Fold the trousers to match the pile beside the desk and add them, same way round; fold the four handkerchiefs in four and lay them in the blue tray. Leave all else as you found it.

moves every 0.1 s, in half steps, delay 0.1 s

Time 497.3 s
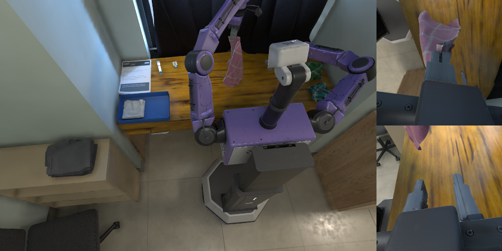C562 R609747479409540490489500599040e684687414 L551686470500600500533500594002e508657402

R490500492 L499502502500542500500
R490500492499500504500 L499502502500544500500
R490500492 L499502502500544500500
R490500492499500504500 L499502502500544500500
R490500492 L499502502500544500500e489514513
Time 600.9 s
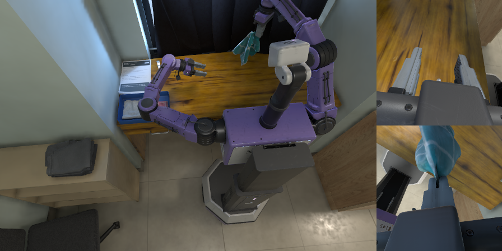C562 R584690477500600500565500576003e618651401 L519746473591540507507500400049e448714388

hold
hold
hold
hold
hold
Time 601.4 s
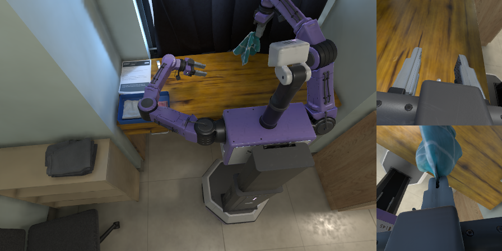C562 R584690477500600500565500576003e618651401 L519746473591540507507500400049e448714388

hold
hold
hold
hold
hold
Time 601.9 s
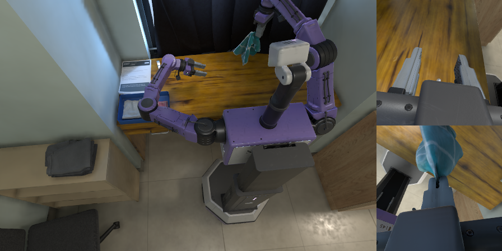C562 R584690477500600500565500576003e618651401 L519746473591540507507500400049e448714388

hold
hold
hold
R501498498500514500500e496512499 L516498501501500492484e502514501
R500494494500530500500 L534498501501500484500
R499492491500540500500 L546498501501500477500
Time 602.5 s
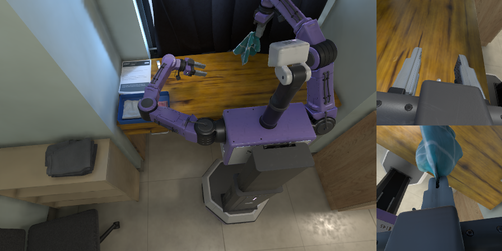C562 R584690477500600500566500575003e617651401 L520745473592540507507500400047e448714388

R499490489500544500500e501496490 L548496501502500473500
R501492490500544500500e507494492 L547494503502498473500
R501494490500544500500e507494492 L547496503502498473500
R501494490500544500500e501496490 L547496503502498473500
R499494489500544500500e503496491 L547496503502500473500
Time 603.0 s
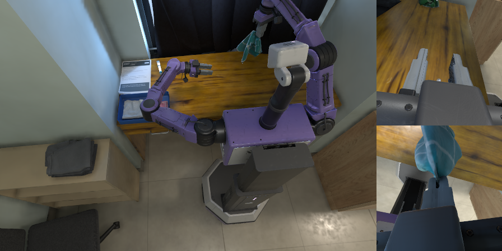C562 R584688475500600500588500548003e617651399 L531745473598520508508500400033e450721391

R499492489500544500500e507494492 L548496501502500473500
R499492489500544500500e506494494 L546496501502500473500
R501492490500544500500 L548496501502500473500
R501494490500544500500 L546498502501500473500
R499494489500544500500e506496494 L546496502501500473500
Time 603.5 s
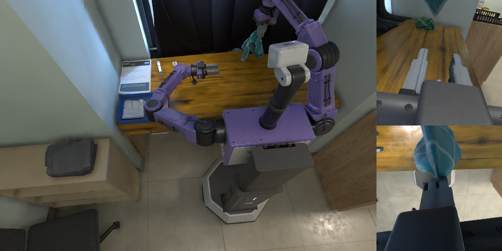C562 R584687472500600500599500517003e618650397 L541744474600501508508500400033e454727395

R499492489500542500500 L544496502502498475500
R501492490500542500500 L546496502502498475500
R501492490500544500500e503494492 L546496501502500473500
R501492490500544500500e508494494 L546498502502500473500
R499492491499544502500 L546496502502500473500
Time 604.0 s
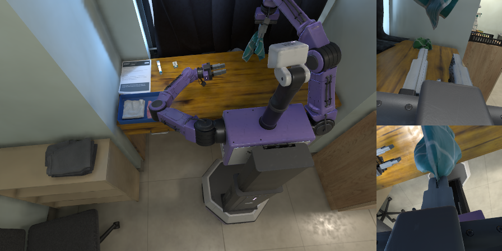C562 R584686470500600500599500485003e619649396 L550743474598481507508500400033e459735398

R501494490499544502500 L546496502502500473500
R501494490500544500500e501496492 L544496500501500473500
R499492489500544500500e506496494 L544496502501500473500
R499492489500544500500e504496493 L544496502500498475500
R499492489500544500500e501496492 L544498502502498475500
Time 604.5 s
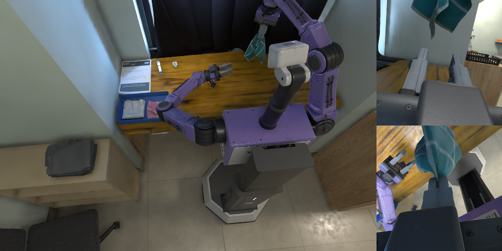C562 R584684468500600500590500456003e620648394 L559742475593464507508500400033e465742401

R501494490500540500500e501496492 L542498501502498475500
R500494494500528500500e502498494 L529498501502500482500
L515498501
hold
hold
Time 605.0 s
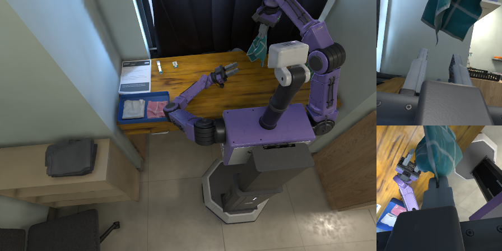C562 R584683467500600500576500435003e620647393 L567742475587450507508500400033e473749404

R501500498500500500500
R501500498
hold
hold
hold
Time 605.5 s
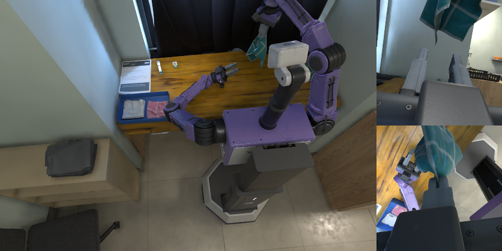C562 R584683467500600500576500435003e620647393 L566742475587450507508500400033e473749404

hold
R500500500
hold
hold
hold
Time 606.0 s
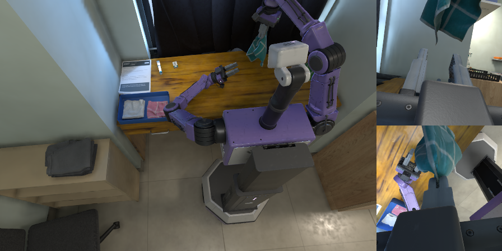C562 R584683467500600500576500435003e620647393 L566742475587450507508500400033e473749404

hold
hold
hold
hold
hold
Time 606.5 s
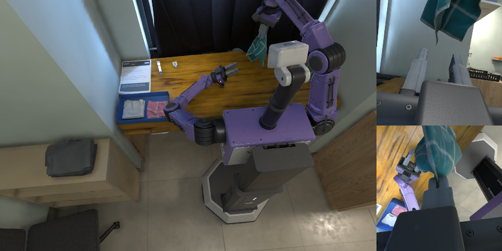C562 R584683467500600500576500435003e620647393 L566742475587450507508500400033e473749404

hold
hold
hold
hold
hold
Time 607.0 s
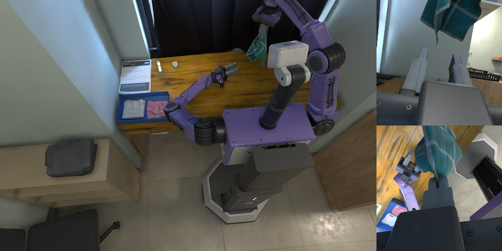C562 R584683467500600500576500435003e620647393 L566742475587450507508500400033e473749404

hold
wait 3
L527494502499500496500
L551486506501500492500
L571482509499500489500
L575480510499500489496
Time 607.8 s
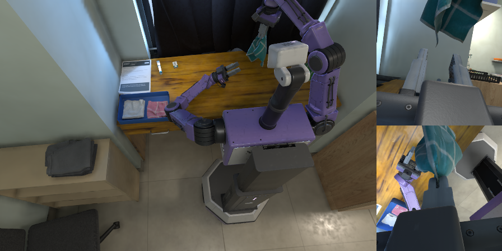C562 R584683467500600500576500435003e620647393 L571741476585448507508500400033e478750406

L567474507501500490500
L557470506501500492500
L549466504500500494500
L543468504499500496500
L530476504
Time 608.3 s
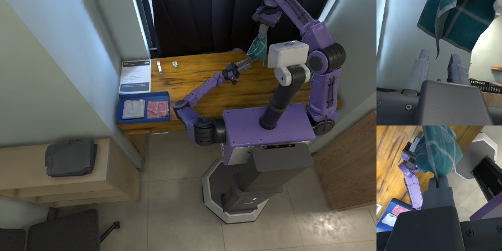C562 R584683467500600500576500435003e620647393 L584736477582443506508500400029e486752410

L516486501501498498500
hold
hold
hold
hold
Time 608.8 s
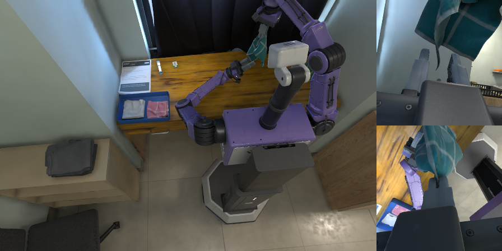C562 R584683467500600500576500435003e620647393 L587732478581441507508500400029e489751412

hold
hold
hold
hold
hold
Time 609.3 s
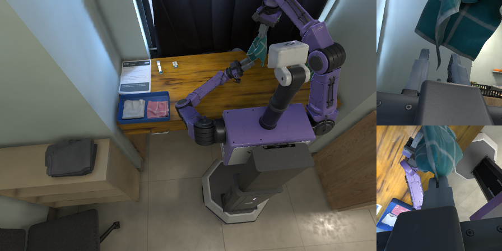C562 R584683467500600500576500435003e620647393 L587732478581441507508500400029e489752411

hold
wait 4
L500500500500502500470
hold
hold
L500500500
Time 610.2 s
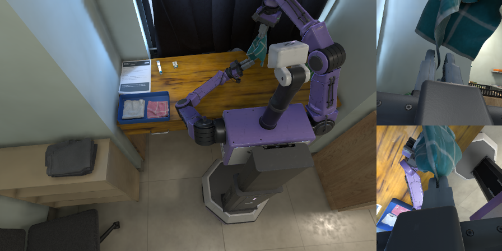C562 R584683467500600500576500435003e620647393 L587732478581441506508500400002e489751412

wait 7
R506508502503486499500 L486492497500500513500
R511518504504472499500 L473482498498500527500
R517524506504462499500 L463474498498500537500
R518526504504460499500 L461472496497500541500
R520526504504458499500 L461472498499500542500
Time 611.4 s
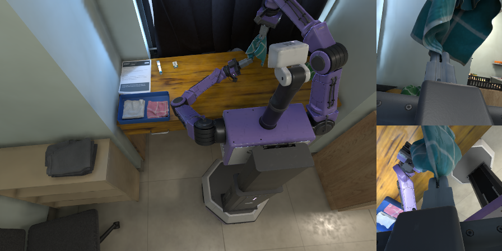C562 R586686467500600502585501448003e623646392 L583730478589454507508500400001e478742411

R519528506506458500500 L461472498498500544500
R519526506506458500500 L459472497498500544500
R519526506507458498500 L457472496496500543500
R519526506507458498500 L457474496497500541500
R517528506505458497500 L457474496497500541500
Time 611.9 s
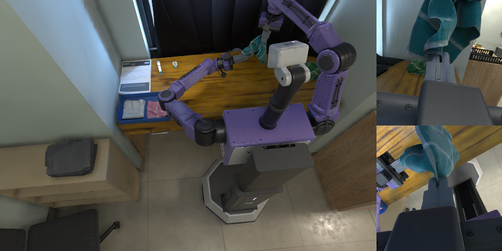C562 R590692469499600506597502476003e628645390 L574724477598484508508500400001e465723409

R517528506504458499500 L456474498497500541500
R519528506504458499500 L454472498497500541500
R519526506506458500500 L455472496497500541500
R520526504506458500500 L455472496496500543500
R518526504506458500500 L455474496498500544500
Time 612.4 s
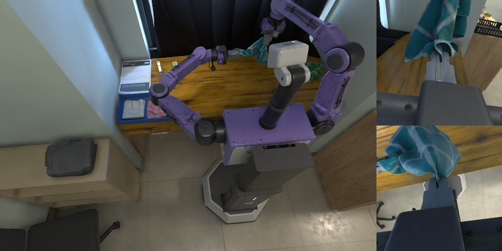C562 R594697470498600509600502505003e633644390 L566719476599511508508500400001e460708405

R518526504504458499500 L453474497496500543500
R517526506505458497500 L453474497497500541500
R517526506507458498537e543508510 L454472498497502541500
R515520505510462501500e547506503 L466474499497504541500
R511514504513466506500 L479476499498508539500
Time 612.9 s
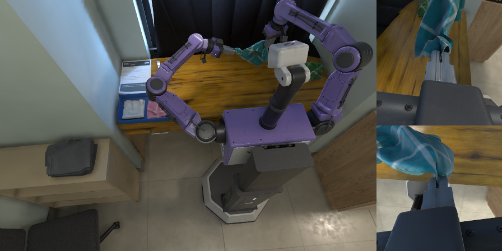C562 R597704471495599513592500538021e644645392 L555713475590543507508500400001e461690401

R509508503514470509500 L492476499498510537500
R509508503516472509500 L496478499501512536500
R507518504515472513500 L496480499505512535500
R506528506513472519500 L497482497509514537500
R506538508511472523500 L499484497511514537500
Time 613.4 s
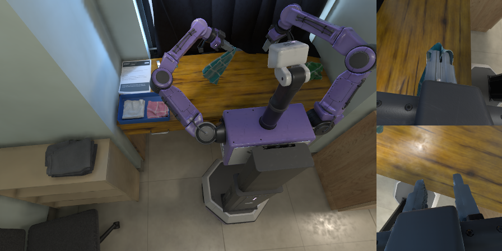C562 R599706472485597520583501556040e652646390 L553708475577564501501501400001e468681403

R508540509511472523500 L501484498511514537500e545464511
R506540508511472523500 L501484498511514537500e545466511
R506540508511472525500 L499482497513514538500
R504540508511472525500 L497482497513516538500
R506540508511472525500 L499482497513516538500
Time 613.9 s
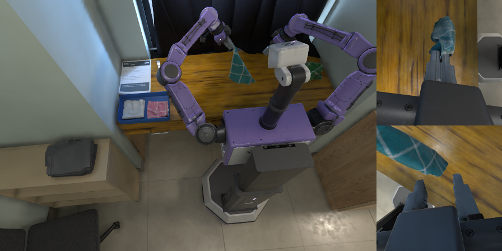C562 R600714474465591522568508573040e667653393 L552705475556583500490507401001e477673405

R508540509511474525500 L498482499512516540500
R508540507511474523500 L498482499512514540500
R506538506513472523500 L496480499513514538500
R506538506513472523500 L496480499513514538500
R506538506511472525500 L496480499513514538500
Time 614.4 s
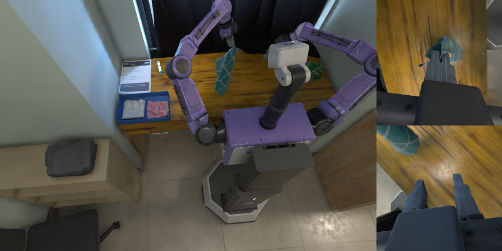C562 R602724476443580520547512587040e683668398 L552700474528596504475511404001e490664405

R506538506511472525500 L496480499513514538500
R506538506511472525500 L497478501513516538500
R507538504511472525500 L496478501511516537500
R507538504511472525500 L496478501511516537500
R509538505511472525500 L496478501513514538500
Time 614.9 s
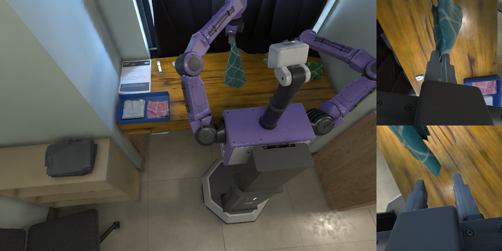C562 R603731477428568513528512595040e690680402 L551696475504599510462511408001e499660404

R509538505511474525500 L497476501513514538500e544488494
R509538503513474525500 L497474501513514538500
R509538503513472525500 L498474499513514538500
R509538503513472525500 L497474501513514538500
R509536503511472525500 L497474501513514538500
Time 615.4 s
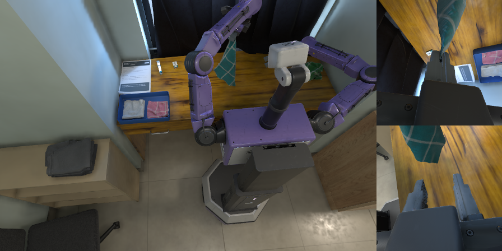C562 R605739478415553501506507600040e693693406 L550691475478595520450507413001e508657402

R509534503511474523500 L497476501511514535500
R506524502508482515500 L499482502508510526500
hold
L498496499
R498500499
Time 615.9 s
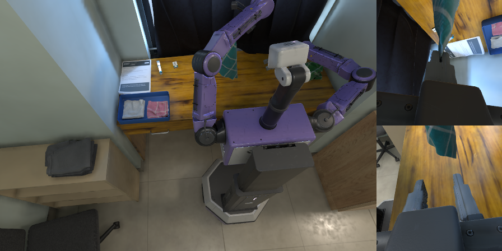C562 R607745478409541490489500599040e691701411 L550687475459587529443500418001e515655400

R498500499500500500500
hold
hold
hold
hold
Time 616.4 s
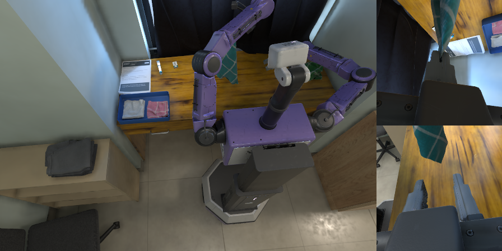C562 R606745478409541490489500599040e691701411 L550687475459587529442500418001e515655400

hold
hold
hold
hold
hold
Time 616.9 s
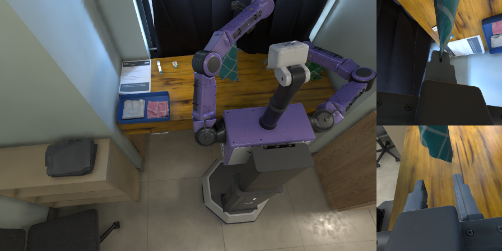C562 R606745478409541490489500599040e691701411 L550687475459587529443500418001e515655400

hold
hold
hold
hold
hold
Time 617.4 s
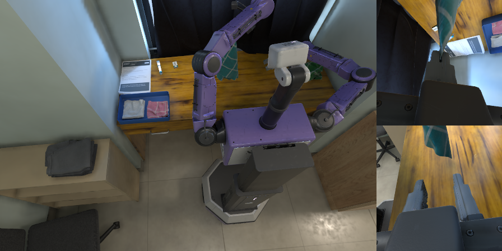C562 R606745478409541490489500599040e691701411 L550687475459587529443500418001e515655400

hold
hold
hold
hold
hold
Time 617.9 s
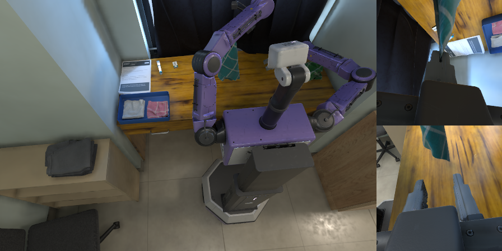C562 R606745478409541490489500599040e691701411 L550687475459587529443500418001e515655400

hold
hold
hold
hold
hold
